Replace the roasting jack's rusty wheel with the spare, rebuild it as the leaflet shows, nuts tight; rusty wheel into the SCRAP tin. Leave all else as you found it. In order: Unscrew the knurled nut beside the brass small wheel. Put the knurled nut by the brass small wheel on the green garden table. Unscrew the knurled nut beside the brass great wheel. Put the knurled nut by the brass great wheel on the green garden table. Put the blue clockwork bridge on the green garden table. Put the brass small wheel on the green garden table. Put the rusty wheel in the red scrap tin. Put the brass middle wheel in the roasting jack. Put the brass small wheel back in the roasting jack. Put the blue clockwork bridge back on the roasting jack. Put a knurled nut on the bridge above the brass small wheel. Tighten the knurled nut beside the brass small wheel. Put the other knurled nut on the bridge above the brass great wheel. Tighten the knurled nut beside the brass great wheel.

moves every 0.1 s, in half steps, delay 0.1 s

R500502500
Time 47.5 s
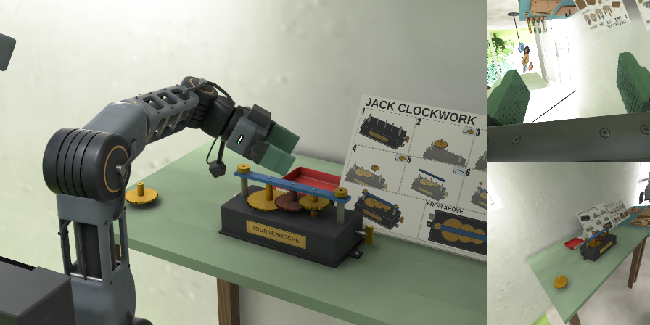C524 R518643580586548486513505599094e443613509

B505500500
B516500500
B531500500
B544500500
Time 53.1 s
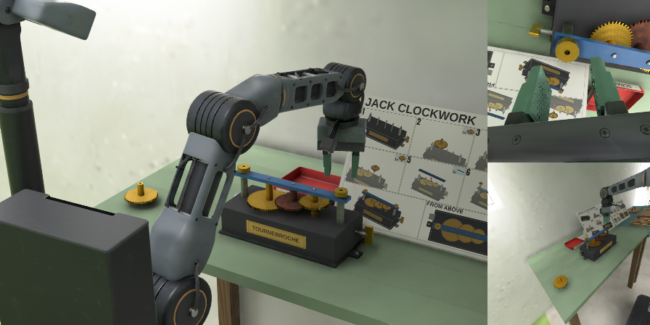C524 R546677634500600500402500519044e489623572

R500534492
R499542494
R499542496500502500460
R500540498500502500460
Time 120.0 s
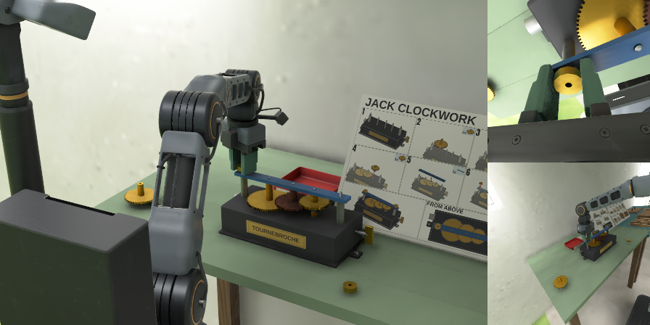C524 R495688666499600500572500431026e474626586

R500502502502388499500
R500502502502390499500
R500502502502390499500
R500502502500390498500
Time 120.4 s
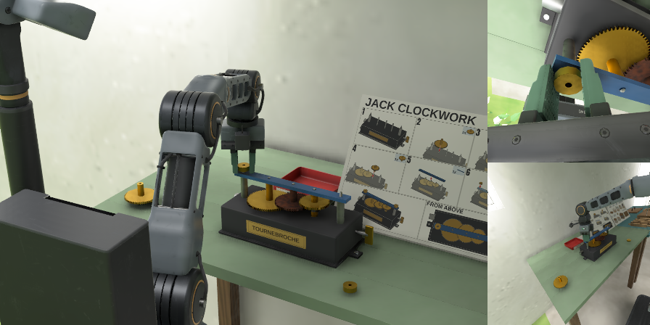C524 R496688666499600499600501508026e474626586

R500502502500388498500
R500502502502388499500
R500502500502390499500
R500502500500390498500
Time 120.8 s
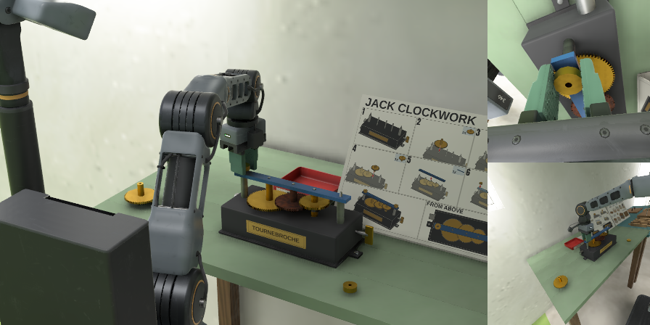C524 R496688666499600499561501579026e474626586

R500502500500390498500
R500502500502390499500
R500502500502388499500
R500500500500396498512
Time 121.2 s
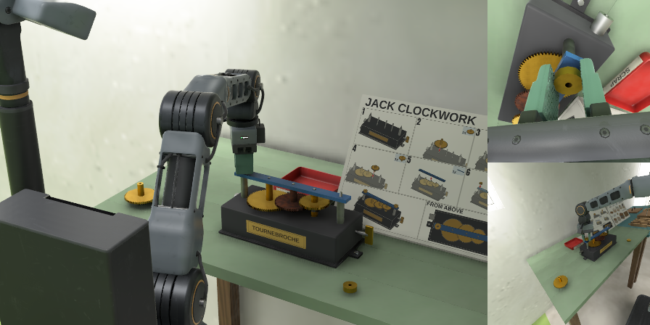C524 R496688666500600499483501598026e474626586

R500502500500430498500
R500502500502468500500
R500502500502506500500
R500500500500538500500
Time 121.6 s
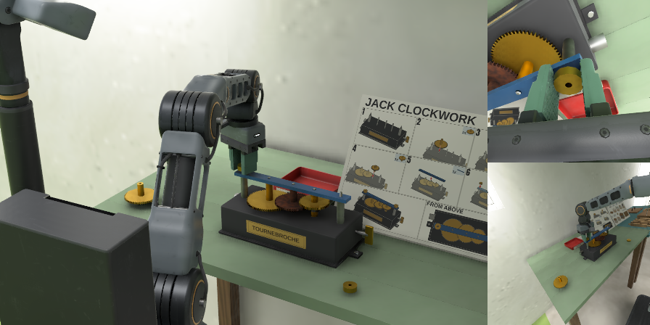C524 R496688666500600499434500576030e474626586

R500500500500568500500
R500502500500590500500
R500502500500600500500
R500502500500602500500
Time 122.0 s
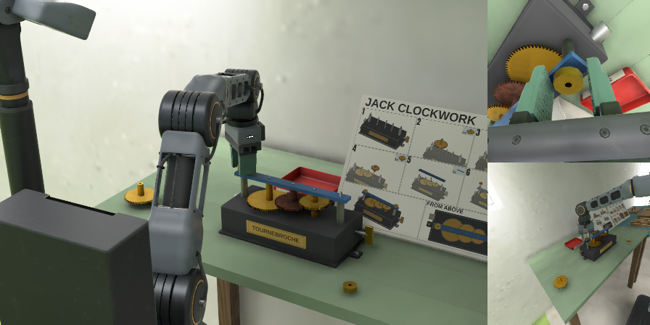C524 R496688666500600500475500597038e474626585

R500502500500602500500
R500502500500602502500
R500502500500602502500
R500502500500602500500
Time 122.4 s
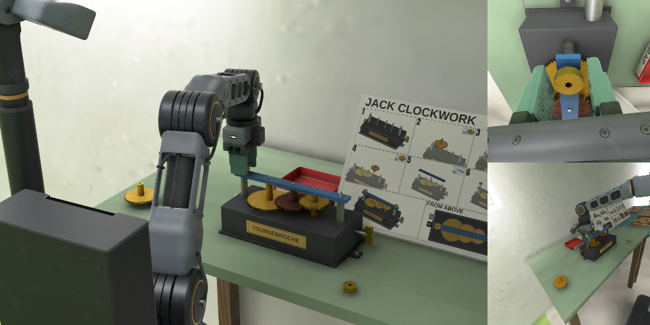C524 R495688666500600500550500587038e474626586

R500502500500600500500
R500502500500600500500
R502502500500602500500
R500502500501602502500
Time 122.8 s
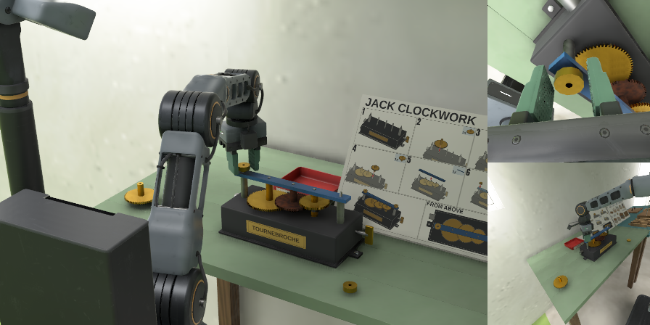C524 R496688666500600500596500528038e474626586

R500502500501602502500
R500502500500602500500
R500502500500602500500
R500502500500600502500
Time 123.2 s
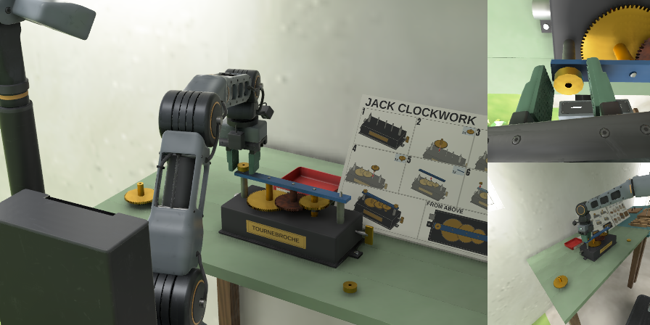C524 R496688666500600500588500453038e474626585

R500502500500600502500
R500502500500602500500
R500502500500602500500
R500502500502602500500
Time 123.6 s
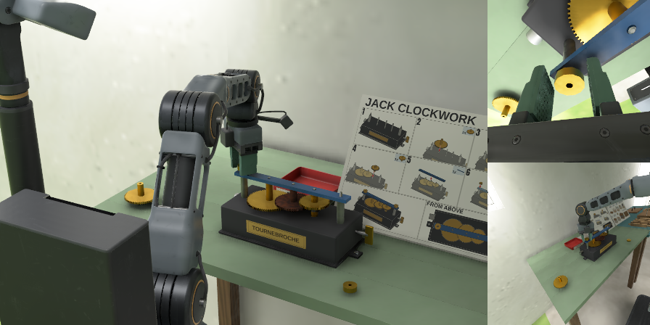C524 R496688666500600500531500405038e474626585

R500502500500602500500
R500500500500600502462
R500502500501592502500
R500502498500580500500
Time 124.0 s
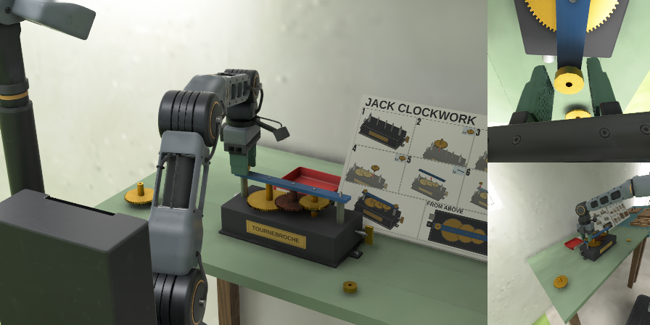C524 R495688666500600500456500410038e474626585

R500502500500548500500
hold
hold
hold
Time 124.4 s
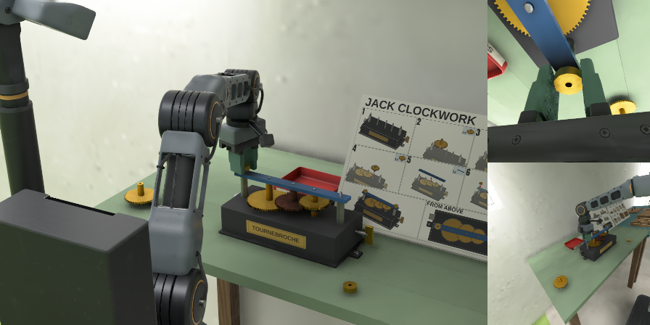C524 R495688666500600500426500433026e474626585

hold
hold
R500502500500454500500
R500502500500408498500
R500502500500392498500
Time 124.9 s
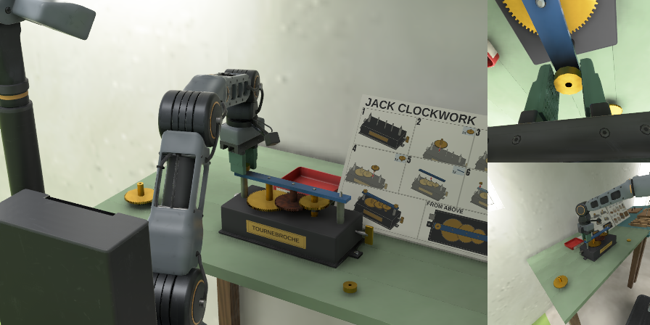C524 R495688666500600500444500417026e474626585

R502502500500392498500
R502502500500392498500
R502502500500392498500
R502502500500392498500
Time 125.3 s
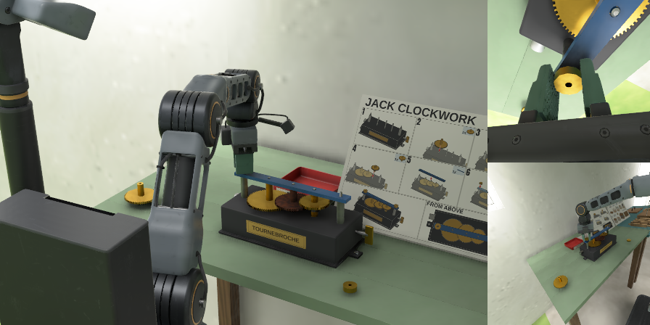C524 R495688666499600500522500402026e474626585

R502502500500390498500
R502502500500390498500
R500502500502392499500
R500502500502392499500
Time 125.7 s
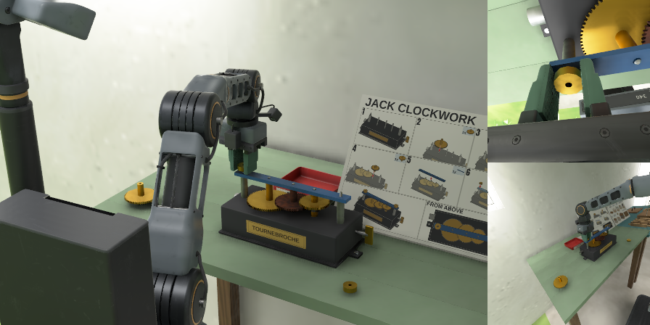C524 R495688666499600499587500450026e474626586

R500502502500390498500
R500502502500390498500
R500502500500392498500
R500500500500392498500
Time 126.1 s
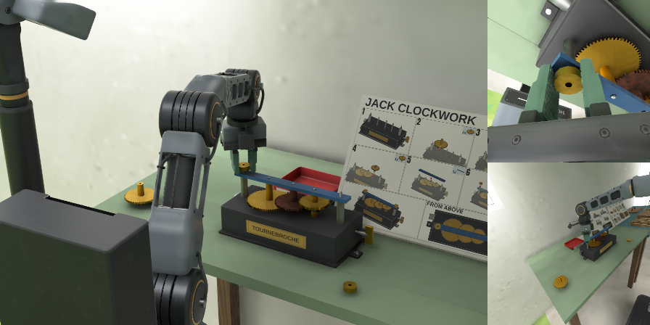C524 R496688666499600499596501530026e474626586

R500500500500390498500
R500498500500390498500
R500498500500392498500
R500500500500392500500
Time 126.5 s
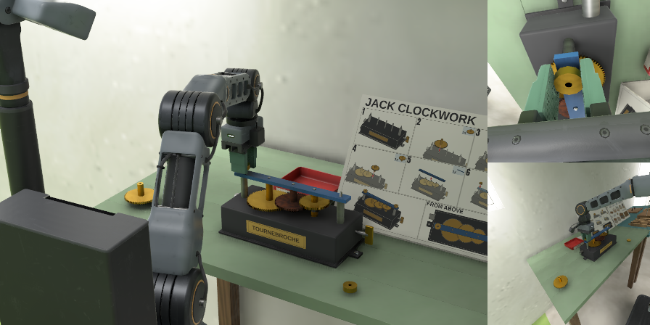C524 R496687666500600499543501590026e474626585

R500500500500398500500
R502500500500436500500
hold
R500502500
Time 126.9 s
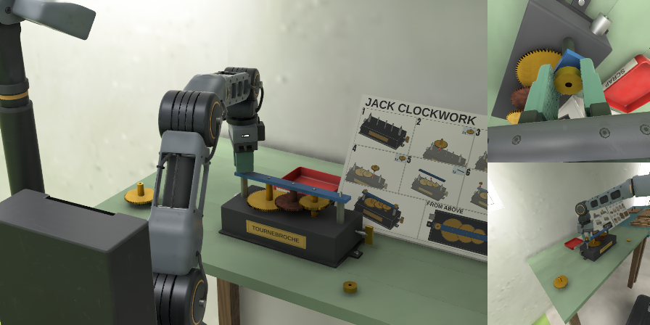C524 R496687666500600500486500599026e474626585

hold
R498498500500500500500
R494484501500498500500
R481470504500492500500
R451480509500478500500
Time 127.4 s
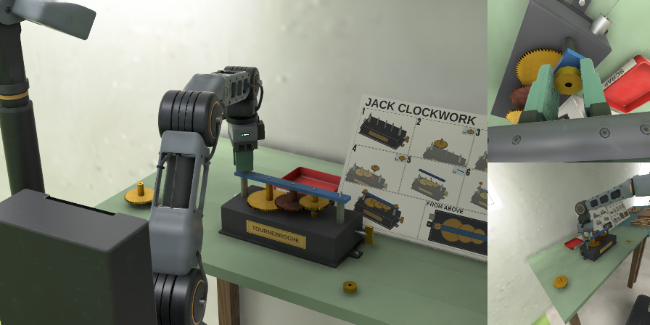C524 R495686666500600499485501599026e474626585

R425504515500464500500
R418538516500454500500
R427566514500452500500
R442586511500456500500
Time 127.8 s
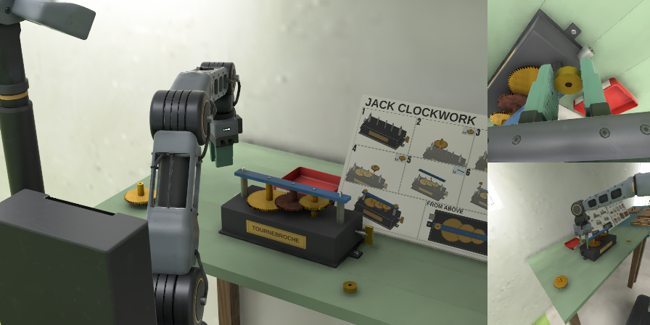C524 R481686668501600499461501592026e469626586

R457596509502460500500
R472602506502464500500
R481602504500468500500
R489586502500478500500
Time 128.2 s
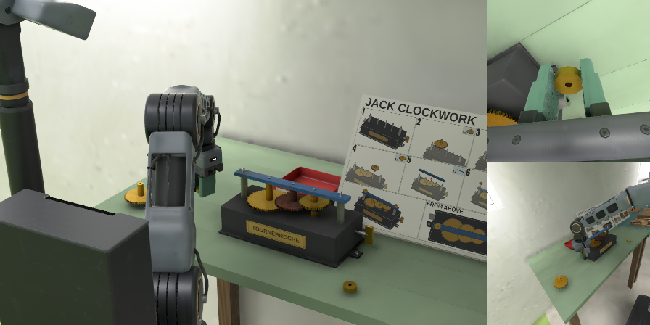C524 R471706670501600500435500576026e466629591

R496566499500490500500
R500544498
R500528500
R500514500
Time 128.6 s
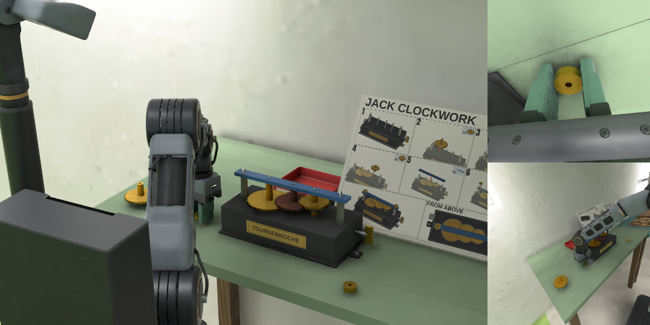C524 R470721670501600499427501569026e466633596

hold
hold
R500506500
R500502500500500500518
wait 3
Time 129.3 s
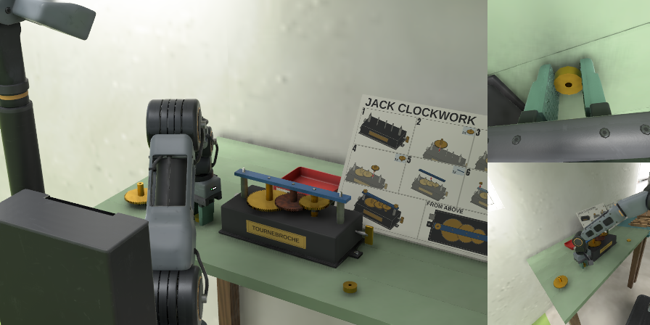C524 R470722670501600500427501568026e466633596

hold
hold
R500498500
R500476500502500500500
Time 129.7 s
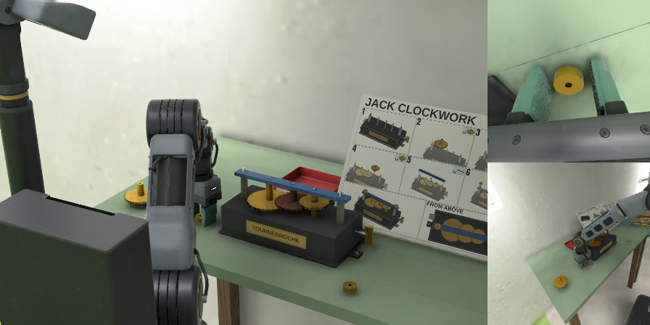C524 R470722670501600500427501569044e466633596

R502450499504502501500
R507424489516512500500
R513410480529526500500
R523406470534538502500
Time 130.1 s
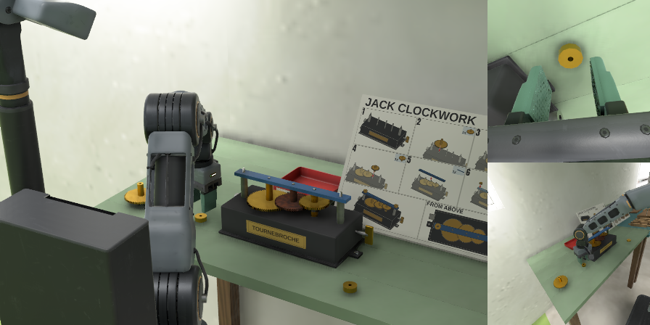C524 R471709669501600509432494573044e466628590

R535414465536546504500
R550424460529554507500
R563432459521558509500
R574444462511560513500
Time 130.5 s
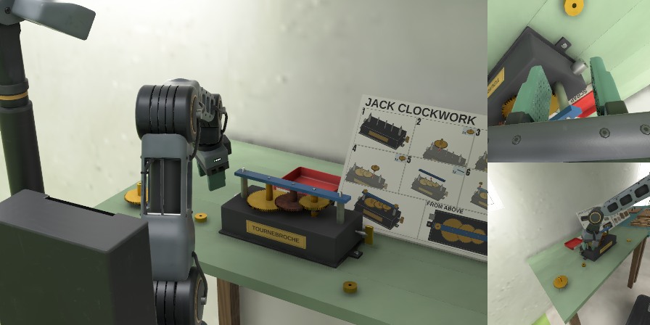C524 R480691661505595531463473589044e466617569

R584454466503562515500
R593468472490564516500
R594480476477566519500
R595492479471564520500
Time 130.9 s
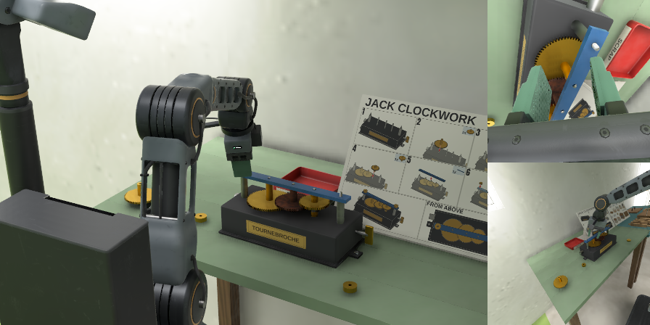C524 R498681654508596527511473595044e468615562

R595502479469560519500
R585514480472548516500
R568522483477534511500
R542522489487518505500
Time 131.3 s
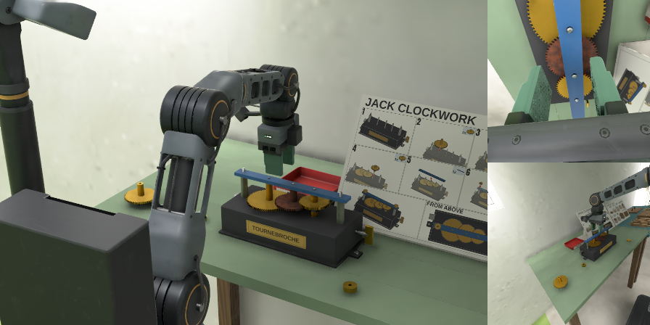C524 R517681650501600504551496586044e477620573

R518518494
hold
R500504500500500500500
hold
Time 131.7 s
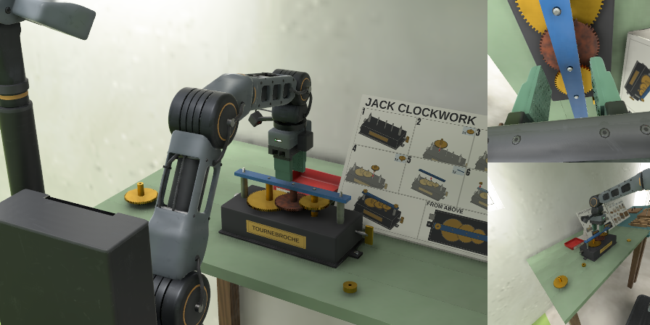C524 R521684649500600500555500583044e481622576

hold
R500518500
R500532500500500500460
R500536500500500500460
